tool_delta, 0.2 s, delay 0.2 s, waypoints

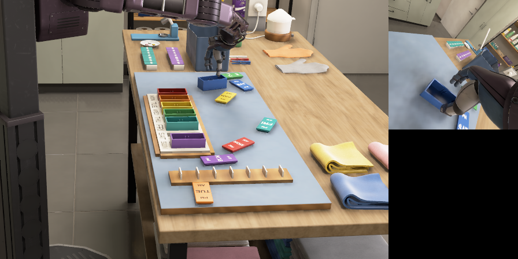R 101 689 2034, 0 100 0, -44 0 90, 49, tips 12 8 105, 20 70 106, 6 71 105, -8 34 55, -18 32 50. Base. Camera 773, 2 41 91, 100 -5 0

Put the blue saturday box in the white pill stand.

R500501516500500500500t500500500i500500500m500500500r500500500l500500500 B500501500
